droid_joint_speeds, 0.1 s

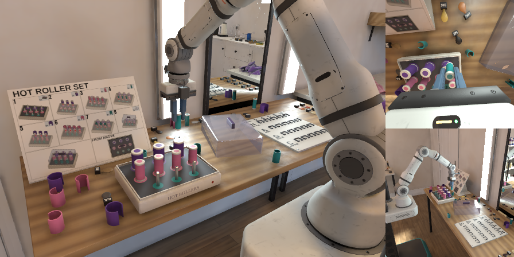R joints -7 32 96 0 52 9, 617 65 178, 1 0 -100, -3 -100 0, 21. Torso joints 489. Base. Camera -124 524 533, 74 -52 -41, -56 -83 3

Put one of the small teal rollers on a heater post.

[-0.35, -0.31, 0.37, 0.00, -0.05, 0.35, 0.90, 0.000, 0.000, 0.000, 0.00]
